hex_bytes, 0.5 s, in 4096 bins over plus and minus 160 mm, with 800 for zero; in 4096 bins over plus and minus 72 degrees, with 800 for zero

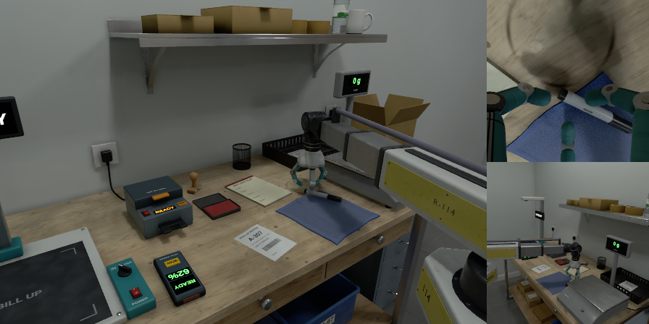R 239 522 1066, 0 100 0, 85 0 -53, 46, tips 0 -31 133, 26 15 132, -27 15 133. Camera 553, 0 37 93, 100 0 0

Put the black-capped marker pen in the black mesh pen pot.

800801933800800800AD9800800800800800800800800800
